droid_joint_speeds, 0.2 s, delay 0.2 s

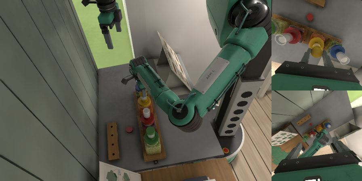R joints 120 -13 -110 56 129 -86 75, 594 187 613, 0 0 -100, -20 -98 0, 110. L joints 55 40 -78 106 61 -87 -97, 515 170 228, 0 0 -100, 33 -95 0, 42. Torso joints 888. Base. Camera 430 874 1062, 11 -65 -75, -99 -2 -13

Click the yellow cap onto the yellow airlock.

[0.00, 0.00, 0.00, 0.01, 0.00, 0.00, 0.01, 0.00, -0.01, 0.03, 0.00, 0.05, -0.01, 0.00, 0.02, 0.71, 0.000, 0.000, 0.000, 0.00]
